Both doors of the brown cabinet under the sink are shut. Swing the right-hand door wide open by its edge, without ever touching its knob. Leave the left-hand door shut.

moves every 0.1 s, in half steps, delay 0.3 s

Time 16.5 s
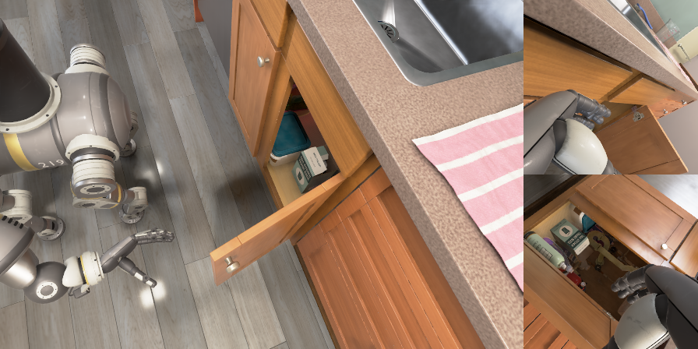C565 R465679272595520478519516597081t513489603i517589604m504590605r489590602l477586587e375611294 L481614424496514401405468499081t513510603i518411604m503411605r489410602l476412586e384622470

hold
hold
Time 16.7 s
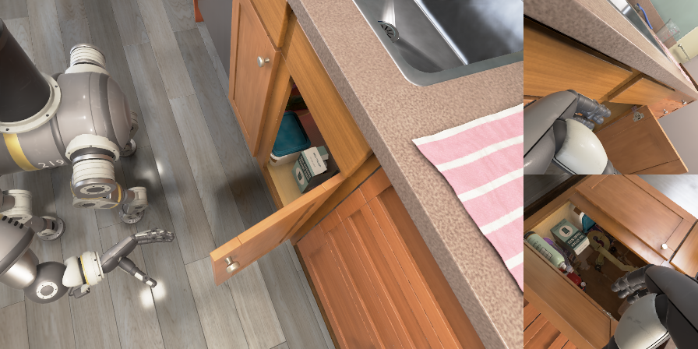C565 R465679272595520478519516597081t513489603i517589604m504590605r489590602l477586587e375611294 L481614424496514401405468499081t513510603i518411604m503411605r489410602l476412586e384622470

hold
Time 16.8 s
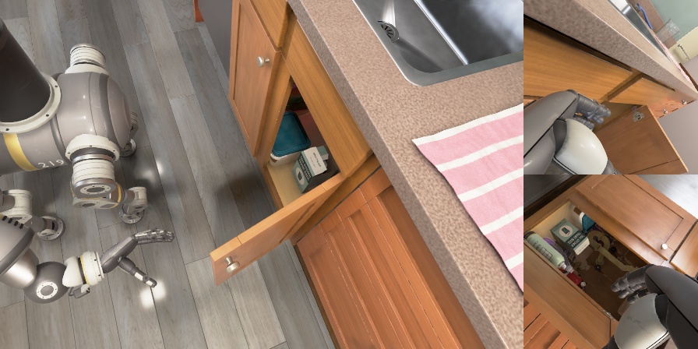C565 R465679272595520478519516597081t513489603i517589604m504590605r489590602l477586587e375611294 L481614424496514401405468499081t513510603i518411604m503411605r489410602l476412586e384622470

hold
hold
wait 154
done
